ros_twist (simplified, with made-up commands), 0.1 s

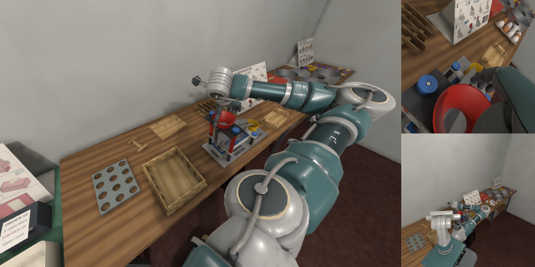R 303 -505 255, 3 1 -100, 0 -100 -1, 96, tips 15 -17 121, 21 111 121, 4 111 123, -13 112 119, -28 110 99. Base. Head -53 45. Camera 100 -71 626, 43 -56 -71, -80 -60 0

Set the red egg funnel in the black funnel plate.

twist: {linear: {x: -0.003, y: 0.003, z: 0.112}, angular: {x: 0.00, y: 0.00, z: 0.00}}
gripper: {position: 0.096}
thumb: {thumb_x: 0.000, thumb_y: 0.000, thumb_z: 0.000}
index: {index_x: 0.000, index_y: 0.000, index_z: 0.000}
middle: {middle_x: 0.000, middle_y: 0.000, middle_z: 0.000}
ring: {ring_x: 0.000, ring_y: 0.000, ring_z: 0.000}
little: {little_x: 0.000, little_y: 0.000, little_z: 0.000}
cmd_vel: {linear: {x: 0.000, y: 0.000}, angular: {z: 0.00}}
head: {pan: 0.00, tilt: 0.00}
